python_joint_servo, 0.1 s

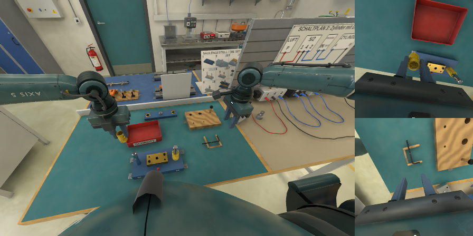R joints 107 64 -111 113 95 -81 -42, 413 -291 151, 0 0 -100, 100 0 0, 38. L joints 108 40 -112 112 -82 75 69, 418 152 155, 1 0 -100, 1 -100 0, 28. Torso joints 431. Base. Head -10 45. Camera 109 -14 520, 70 -12 -71, -17 -99 0
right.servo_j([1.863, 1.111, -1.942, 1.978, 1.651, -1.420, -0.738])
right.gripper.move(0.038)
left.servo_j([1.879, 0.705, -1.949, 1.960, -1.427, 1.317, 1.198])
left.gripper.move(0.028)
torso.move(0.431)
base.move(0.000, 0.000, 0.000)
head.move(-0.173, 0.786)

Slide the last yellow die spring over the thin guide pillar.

left.servo_j([1.913, 0.661, -1.907, 2.096, -1.400, 1.330, 1.375])
left.gripper.move(0.000)
